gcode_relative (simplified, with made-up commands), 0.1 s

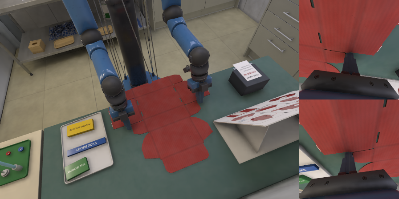R 582 -172 836, 31 0 -95, -2 100 0, 0. L 575 187 836, 32 1 -95, -2 100 0, 0. Base. Camera 931 -118 1514, -55 10 -83, 32 94 -10

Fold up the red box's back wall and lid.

T1 G91 G1 X-7.3 Y0.1 Z0.4 A0.0 B-0.1 C-0.4 S0.4
T2 G91 G1 X-5.0 Y-0.1 Z0.0 A0.0 B-0.2 C-0.5 S0.0
